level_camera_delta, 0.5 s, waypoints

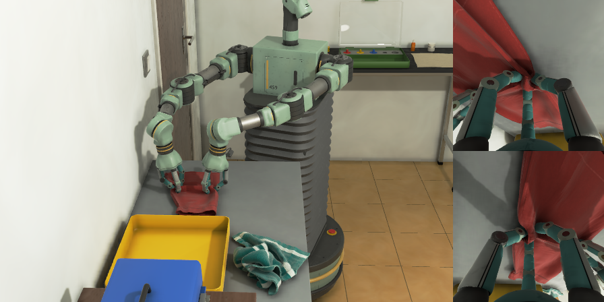R -212 1074 1859, 17 99 -2, 98 -17 -10, 14, tips 0 -7 147, 17 11 147, -15 10 147. L -81 1074 1846, -17 99 1, 98 17 -10, 20, tips 0 13 147, 18 -11 147, -17 -12 148. Base. Camera 1891, -1 45 89, 100 2 0

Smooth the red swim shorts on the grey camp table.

R501505500501500498486t500505499i494496499m501498499 L499504500501500502480t500498499i492506499m502504499 B500500500
